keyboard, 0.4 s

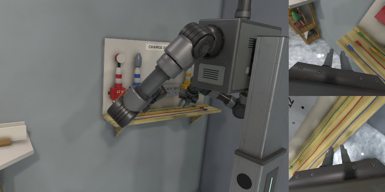R 261 370 1455, -27 80 54, 96 29 4, 22. L -53 377 1217, -66 71 26, 36 0 93, 22. Base. Camera 446, 1 22 98, 100 -6 0

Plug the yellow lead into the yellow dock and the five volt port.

R> d23 r4 w29 i2 e4 l1 L> d5 r4 w25 i2 q1 z3
